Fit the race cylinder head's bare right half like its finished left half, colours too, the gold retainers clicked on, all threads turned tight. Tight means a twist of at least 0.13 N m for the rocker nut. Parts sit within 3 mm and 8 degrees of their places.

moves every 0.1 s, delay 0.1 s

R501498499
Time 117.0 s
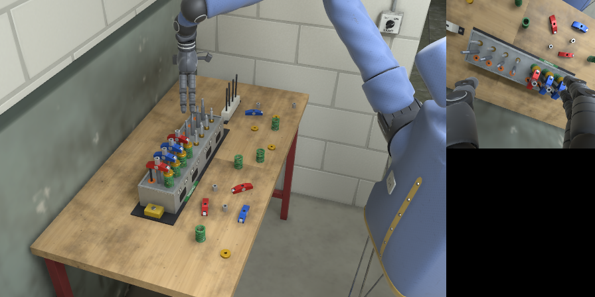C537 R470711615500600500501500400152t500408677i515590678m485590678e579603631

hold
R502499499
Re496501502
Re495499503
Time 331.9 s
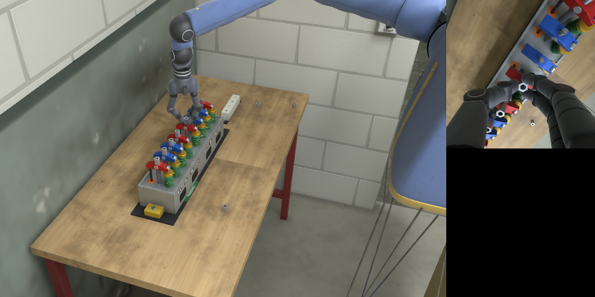C537 R464739622500600500599500513002t500486676i515510678m485512678e564618652

R501496499500508500500t500499500i500501500m500501500
Rt500498500i500503500m500502500
Rt500497500i500504500m500503500
Rt500495500i500507500m500506500
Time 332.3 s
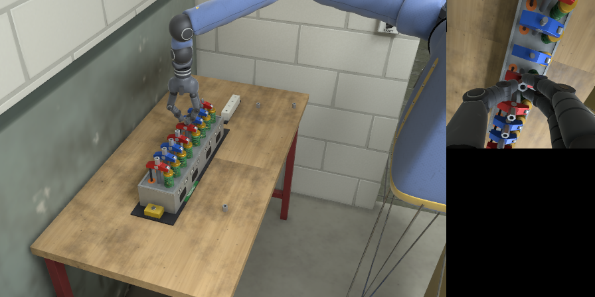C537 R464739622500600500600500490005t500485677i515511678m485514678e564619653

Rt500493500i500510500m500508500
Rt500495500i500507500
Rm500503500
R506498501i500501500
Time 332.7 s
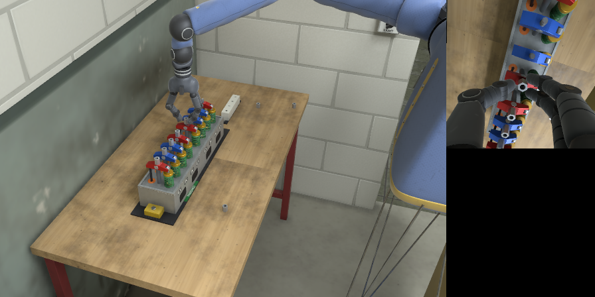C537 R465739622500600500600500491020t500478677i515521678m485521678e564619653

R515499507e506491506
R521500509e509487509
R523499505
R522500495
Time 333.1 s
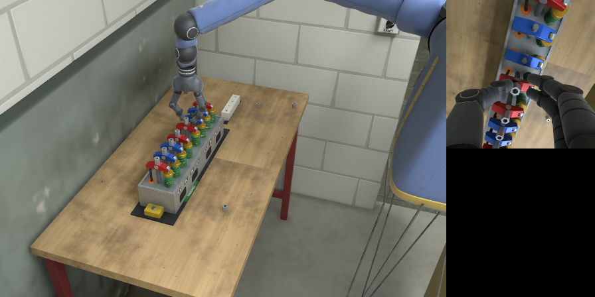C537 R469739624500600500600500491026t500473678i515522678m485522678e567615656

R518499485500500499500t500507498
R507499477t500507498
R495499474
R486499481
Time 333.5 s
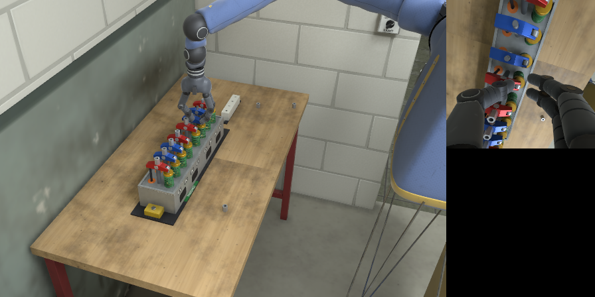C537 R476739621500600500599500490019t500480676i515522678m485522678e570614659

R480500493t500497501
R479500505t500496501
R481500515t500495502
R486499515t500495502
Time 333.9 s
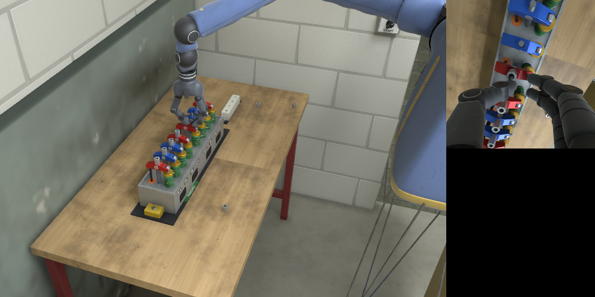C537 R468739617500600500600500491018t500481675i515522678m485522678e564615653

R494498508t500497501
Rt500499500
hold
Rt500501500
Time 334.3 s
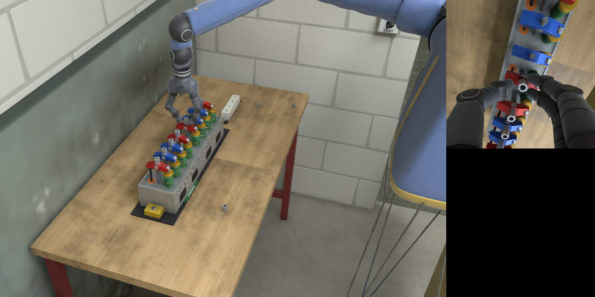C537 R464739622500600500600500490023t500476677i515522678m485522678e563616651

Rt500501500
hold
R500500499
hold
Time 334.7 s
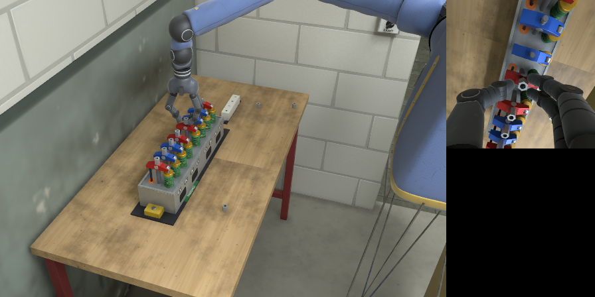C537 R464739621500600500600500490022t500477677i515522678m485522678e563616651

hold
hold
R511498505
R520498511
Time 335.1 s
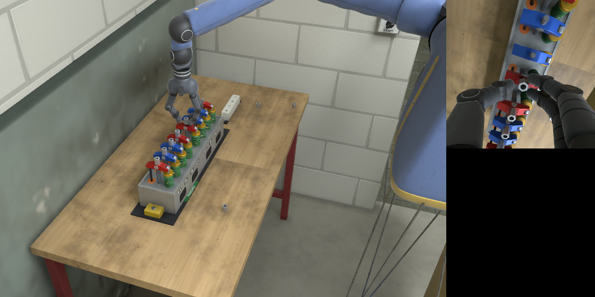C537 R464740622500600500600500490022t500477677i515522678m485522678e563616651

R523498509
R522498501t500502499
R519499490
R514499481t500505498
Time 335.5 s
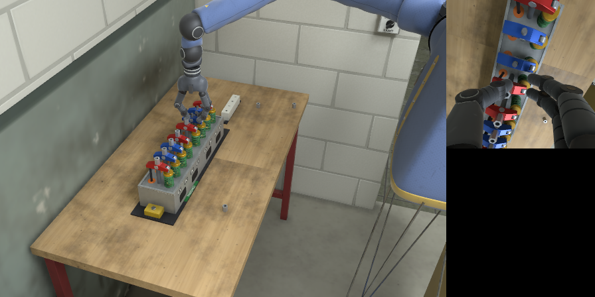C537 R474739625500600500599500490025t500474677i515522678m485522678e570615658

R503499476
R492499477
R484500484
R481500494t500496502
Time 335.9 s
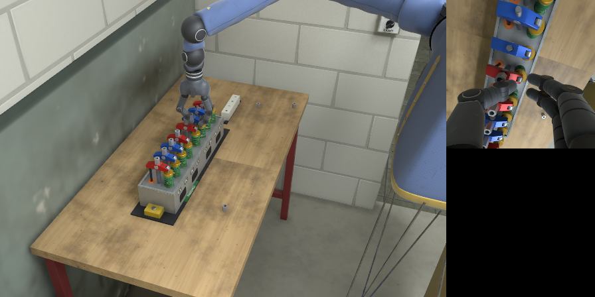C537 R474739617500600500600500490017t500482675i515522678m485522678e569616657

R483500505t500494502
R488500514t500493503
R497499519t500494502
R505499519t500498501
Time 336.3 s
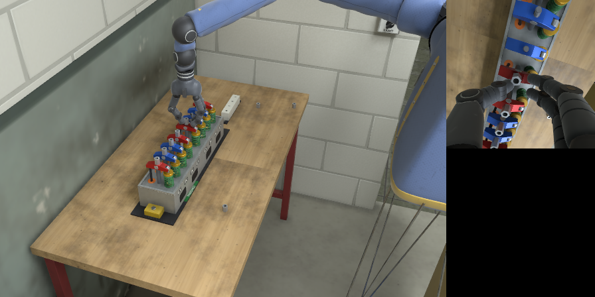C537 R467740619500600500600500491023t500476677i515522678m485522678e565617653

R513498513
R518498505t500503499e509498509
R519498494t500504499
R516498486t500505499
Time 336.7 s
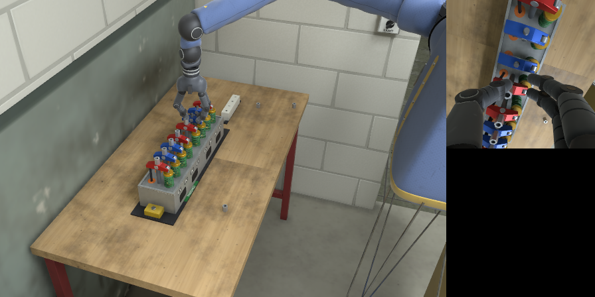C537 R473740625500600500600500490026t500473678i515522678m485522678e569616658

R508499479t500505498
R498499475
R488500480
R482501489t500497501
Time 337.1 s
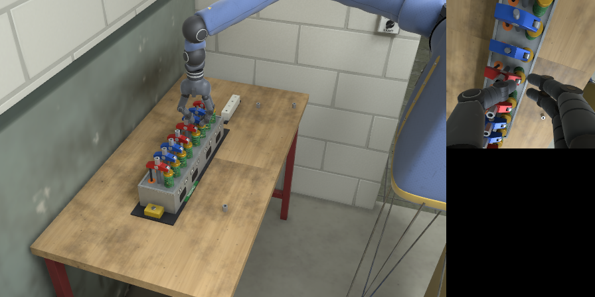C537 R476739619500600500599500490018t500481675i515522678m485522678e570615658

R481500501t500496502
R485499510t500494502
R493499516
R501499520t500496501
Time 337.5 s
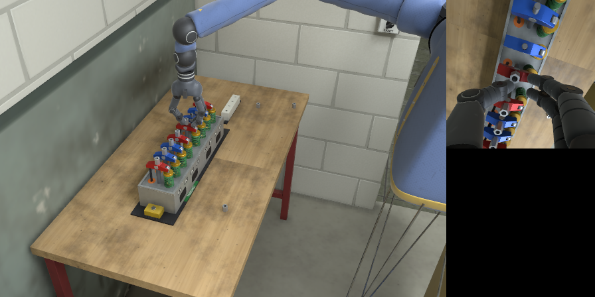C537 R467740619500600500600500491023t500476677i515522678m485522678e564616653

R509499517
R515498511t500503500
R518498501t500505499
R519498492t500506499
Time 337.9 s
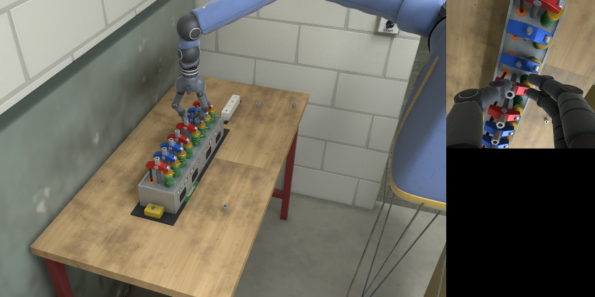C537 R472740626500600500600500490027t500472678i515522678m485522678e568616657

R516499494t500506498
R509498500
R490499508
R473499510t500499500e481502481
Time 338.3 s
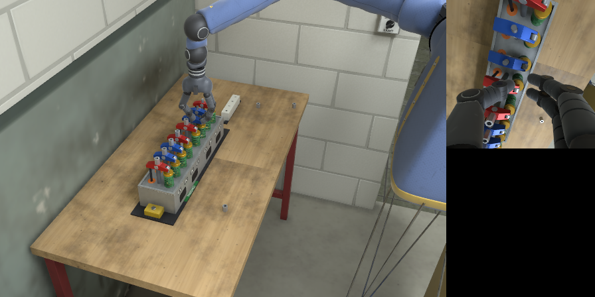C537 R476740625500600500600500490021t500478676i515522678m485522678e572616661

R470500495
R476498478
R488497480
hold
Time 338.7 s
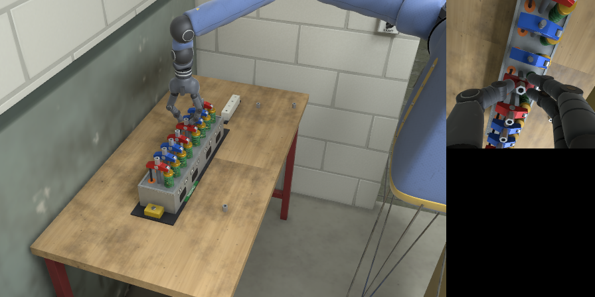C537 R464740622501600500600499490022t500477676i515522678m485522678e564616652

R502498499
R502499500
R502500500
R508500504
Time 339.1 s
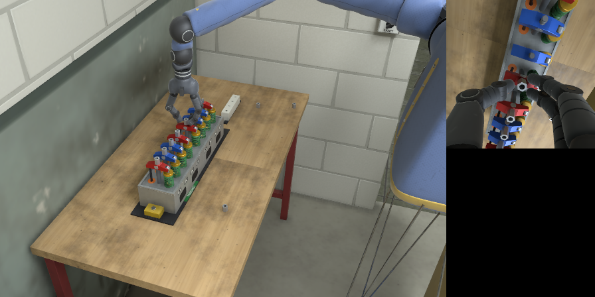C537 R465740622500600500600500490022t500477676i515522678m485522678e563616651

R516499508
R520498508
R521498504
R519498495t500504499
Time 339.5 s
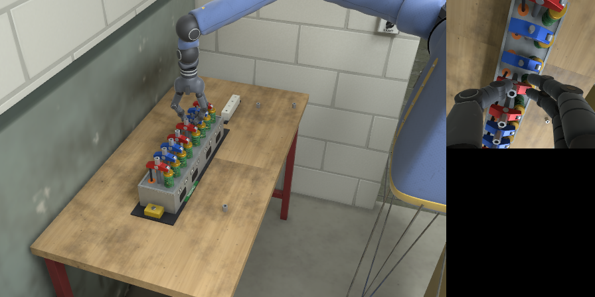C537 R470740625500600500600500490026t500474677i515522678m485522678e568616656

R516498487t500505499
R508499480t500505499
R499499477
R490500480
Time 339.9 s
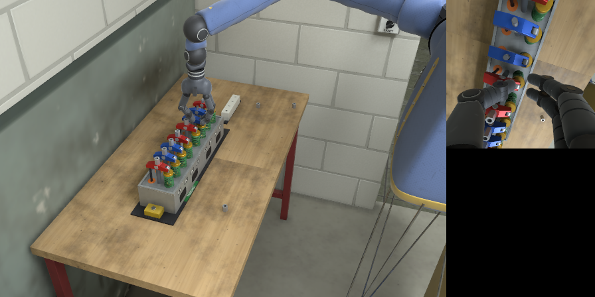C537 R476740621500600500599500490018t500481675i515522678m485522678e571616659

R484500486t500497501
R482500497t500495502
R484499505t500493502
R490498512t500494502
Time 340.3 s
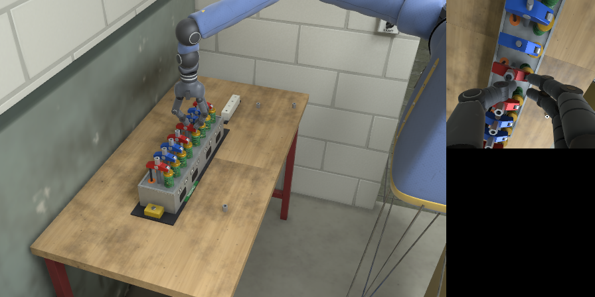C537 R469741617500600500600500491018t500481676i515522678m485522678e566617654

R494498516t500494502
R494498511
R492498503
R493498497t500502499
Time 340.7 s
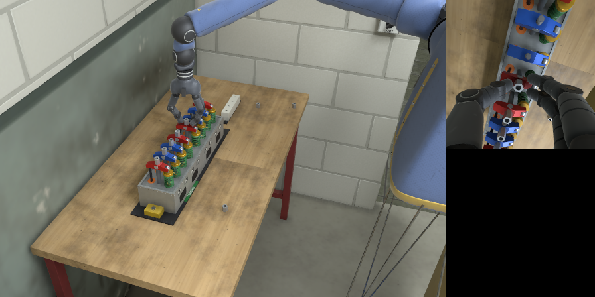C537 R466741622500600500600500490025t500474678i515522678m485522678e564617653

Rt500503499
hold
hold
hold
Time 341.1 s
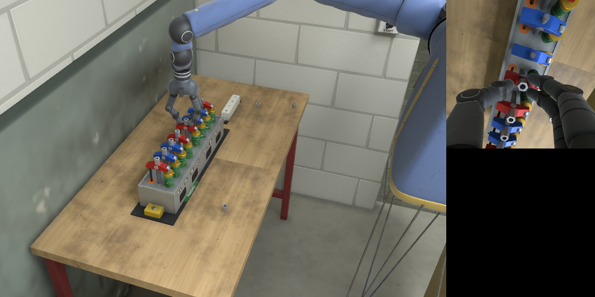C537 R464741621500600500600500490023t500476677i515522678m485522678e563618651

hold
R501498499
hold
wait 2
R501498498500478500500t500503499i500499500m500498499e496493494
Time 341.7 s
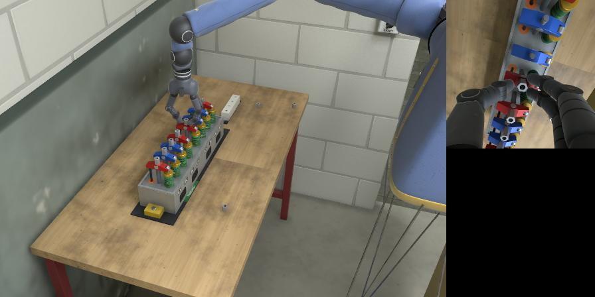C537 R465741622500600500600500490022t500477677i515522678m485522678e563618652

R501498497500456500500t500510497i500494498m500493498
R501497497500449501500t500504499i500498499m500497499
R501497497500449501500t500509497i500493498m500492498
R503499497500448500500t500500501i500500501m500499500e493484490
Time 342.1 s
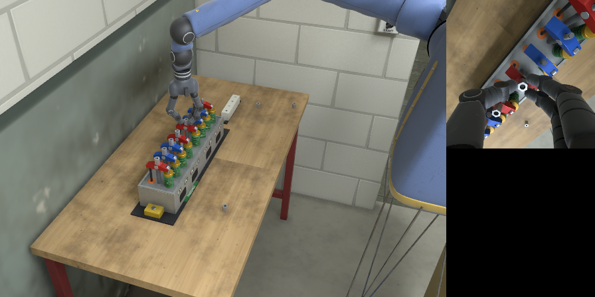C537 R465740621500600500595500532014t500482675i515519677m485519677e562612650

R503498497500448500500t500507498i500495499m500495499
R502497498500448500500t500515493i500490496m500490496
R503498498500451500500t500519490i500486494m500487494
R502497499500470501500t500517492m500489495
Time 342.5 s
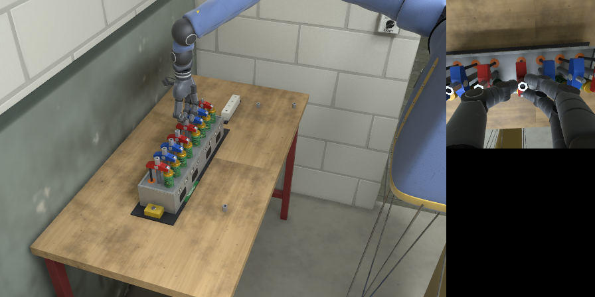C537 R465740621500600500536500593006t500486675i515515676m485514676e560604646

R502497500t500516493i500489496m500488496e500504501
R502497500500499500500m500488496e500512503
Re499513502
R501498500t500517492i500489496m500488495
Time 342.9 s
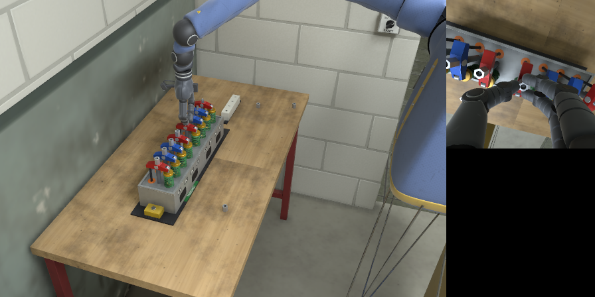C537 R465740620500600500509500600002t500488674i515512675m485512676e560602646

R501498500500505500500
R501498500500522500500
R500498500500541500500
R500498500501551500500
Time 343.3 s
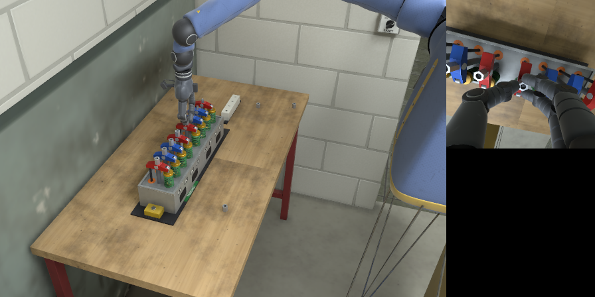C537 R465740620500600500522500598001t500487674i515511676m485512676e561605647

R500498501501552500500
R501498501500550500500e499517502
R501498501500547500500
R501498500500545499500e499514500
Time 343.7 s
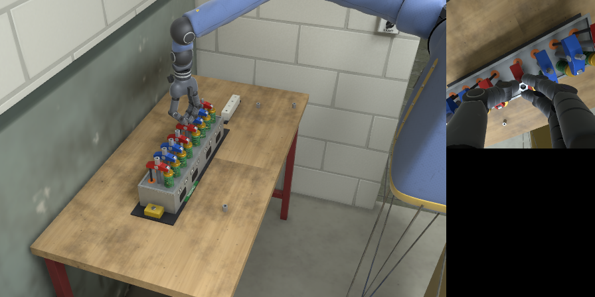C537 R464740621500600500582500557001t500487675i515511676m485512676e562612650

R502498501500547499500t500518491i500490496m500487494
R502498501500550500500
R502498501501552500500
R503498500500553499500
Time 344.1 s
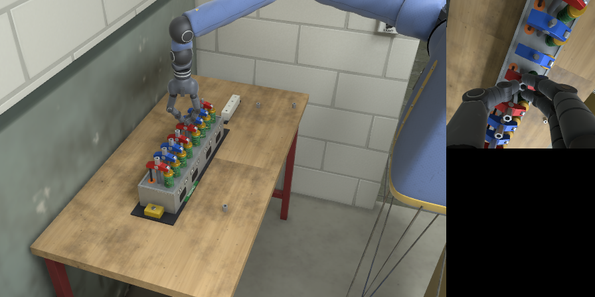C537 R464740622500600500600500492001t500487674i515511676m485512676e564618652

R503498500500551499500
R503498499500551500500
R503498499500550500500
R503498499500550500500
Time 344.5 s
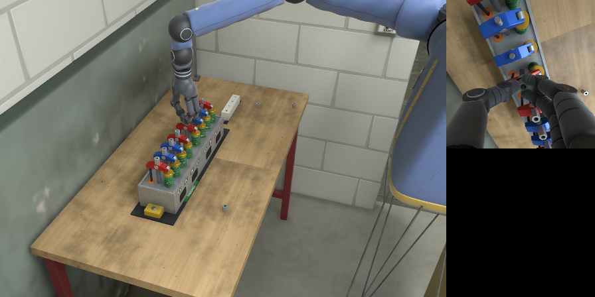C537 R465740622500600500566500425001t500487674i515511676m485512676e565626654

R503498499500550499500e498510498
R502498498500549499500
R502498498501550500500
R502498498500537500500
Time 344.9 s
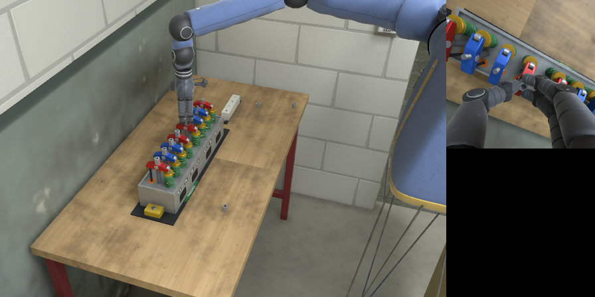C537 R466740623500600500498500400001t500488674i515511676m485512676e566630655

R501498498500517500500
hold
Rt500512495i500494498m500490496
Rt500514494i500493498m500489496
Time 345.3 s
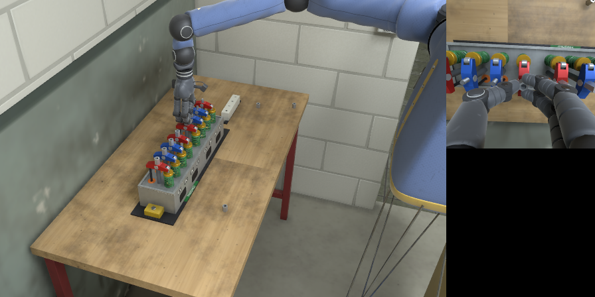C537 R466740623500600500465500406001t500488674i515511676m485512676e567633655

R500498498500512500500t500517492i500491496m500487494
R501498498500531500500t500518491i500489496m500486494
R502498497500542500500t500519491e500510498
R502498497500547500500m500485494
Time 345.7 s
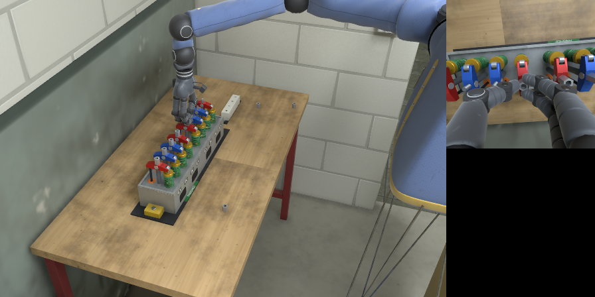C537 R466740623500600500454500411001t500488675i515512676m485512676e567635656

R501498497500547500500
R501498498500547500500e499508499
R501498498500534500500
R500498499500516500500
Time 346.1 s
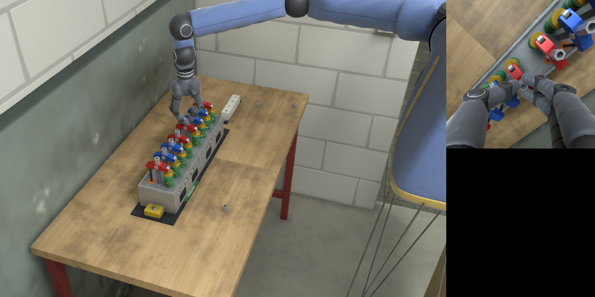C537 R467740622500600500405500469001t500488675i515510676m485512677e568638656

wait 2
Rt500518491i500491496
Rt500509496i500496498m500492497
Rt500499500i500501500m500500501
Rt500498500i500502500m500502500
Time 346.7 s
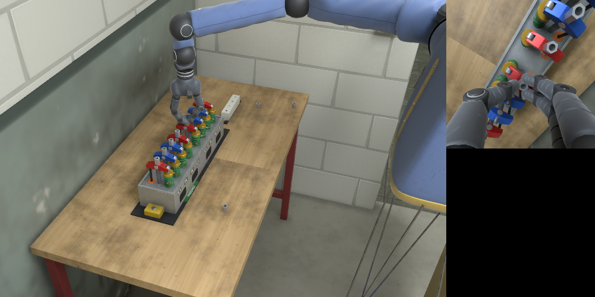C537 R467740622500600500402500482002t500487675i515510676m485513677e568639656

Rt500498500i500503500m500503500
Ri500504500
Rt500499500
Ri500504501
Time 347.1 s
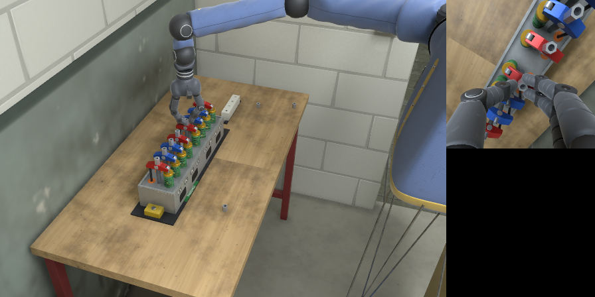C537 R467740621500600500402500483007t500484676i515511676m485516677e568639656

R501498500t500500499
R501492500t500493500i500512502m500507500e498491498
R501484500t500492500i500515502e497479499
R506479490501495500500t500492501i500515502m500507501e497471500
R514482474500489500500i500505501e498470500
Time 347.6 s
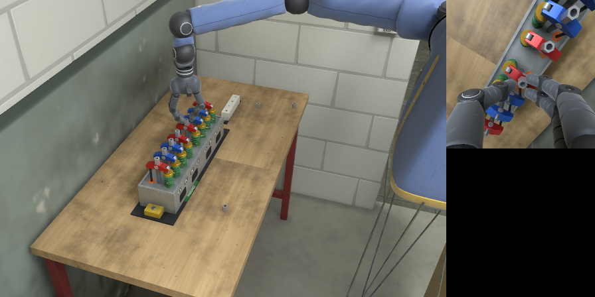C537 R466737622500600500401500483020t500478676i515521677m485521677e568634656

R519489463500485500500i500499500
R522502457500481500500e493464492
R525520455500478499500e488464486
R522518457500476500500e489480487
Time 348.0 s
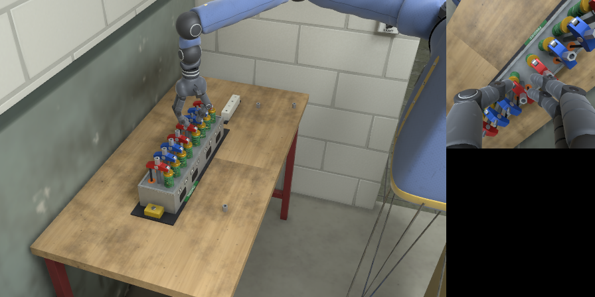C537 R472734610499600501406500466028t500475676i515526678m485524678e567621655

R523522458499474499500e491502490
R523524460499473499500e491509490
R522525460499472500500e489511488
R521524459499472500500
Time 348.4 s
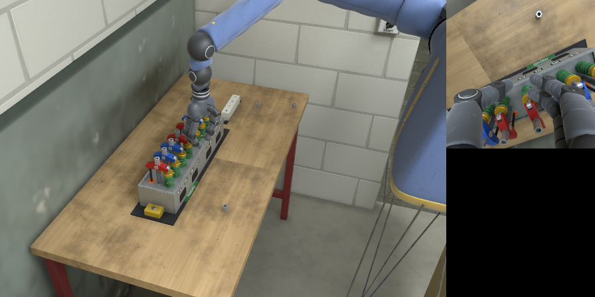C537 R483745590500600501428501430027t500474676i515525678m485524678e562616650

R521525459500473500500
R522528459500473500500e488524486
R520526461500475500500e489523486
R521528461499476500500e487520483
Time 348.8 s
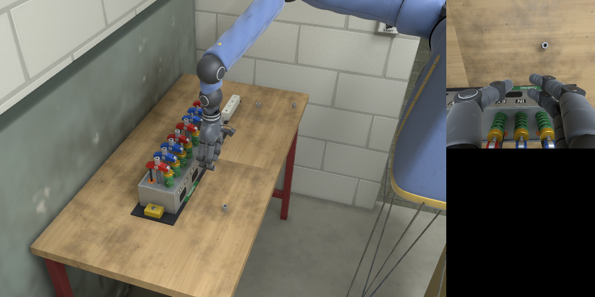C537 R491756573500600501463501407027t500474676i515525678m485524678e556622644

R520528462499479500500e486517480
R518526465500483500500
R516524471500487500500
R511519480500492500500
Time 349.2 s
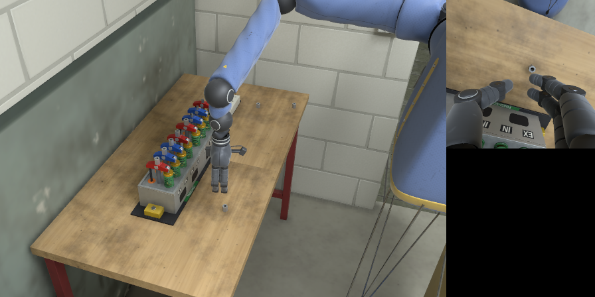C537 R499769557500600501494501400027t500474676i515525678m485524678e550629635

R505509490500496501500
hold
hold
hold
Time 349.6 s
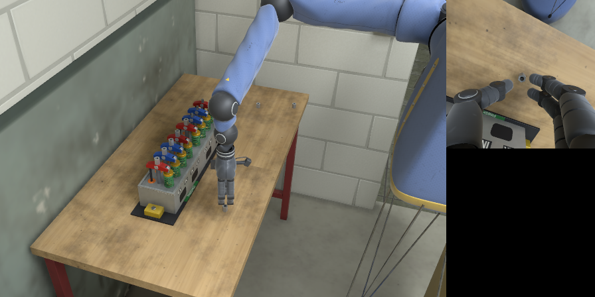C537 R502775551500600501502501400027t500474676i515525678m485524678e548633632

hold
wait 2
R500500498
hold
hold
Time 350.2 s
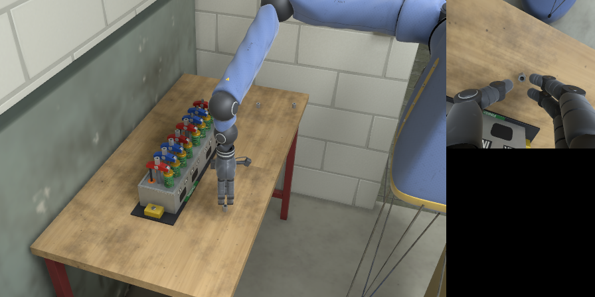C537 R502775551500600501502501400027t500474676i515525678m485524678e548634632

R501499499500501500500m500499500
R501505499500505500500
R501512499500509499500t500503499i500497499m500496499
R500518500500511499500t500499500i500499500m500499500
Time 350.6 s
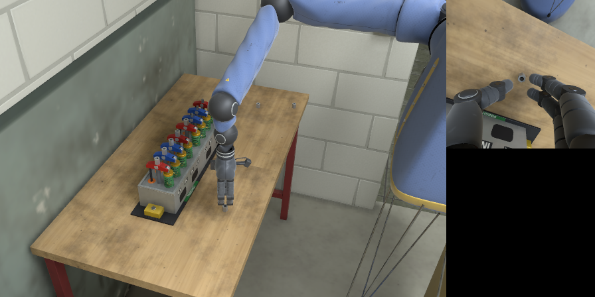C537 R502775551500600500501500400027t500474676i515525678m485524678e548635632

R500520500500510500500t500503499i500497499m500497499
R501517499t500506499i500495499m500495499e501514499
R501511499500502501500t500509498i500493498m500493498e500508498
R501505498t500500501i500499501m500500501
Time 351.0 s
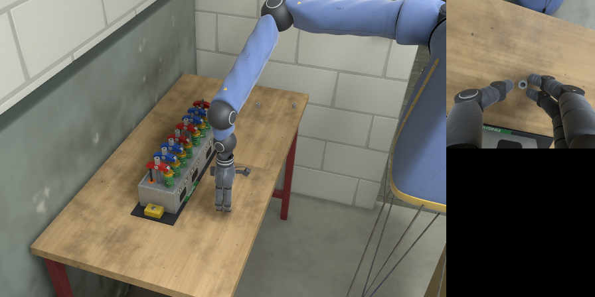C537 R502784552501600500486500401021t500477675i515522677m485520677e549642631

R501501499500500500500t500499501i500501501m500500501
Rt500496502m500503502
Rt500502501i500497501m500497501
Rt500503501m500495500
